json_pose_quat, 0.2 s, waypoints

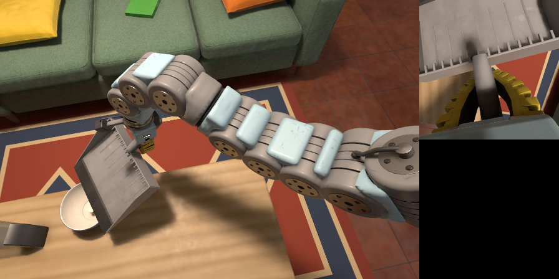R 719 -191 187, 14 10 -99, 67 -75 2, 0. Base. Camera 475 84 813, 9 -46 -89, -99 -14 -3
{"arm": {"position": [0.719, -0.191, 0.187], "rotation": [0.022, -0.931, -0.356, -0.082], "gripper": 0.000}, "base": [0.000, 0.000, 0.000]}

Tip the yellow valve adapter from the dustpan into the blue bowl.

{"arm": {"position": [0.721, -0.189, 0.195], "rotation": [0.019, -0.931, -0.356, -0.071]}, "base": [-0.001, 0.000, 0.000]}
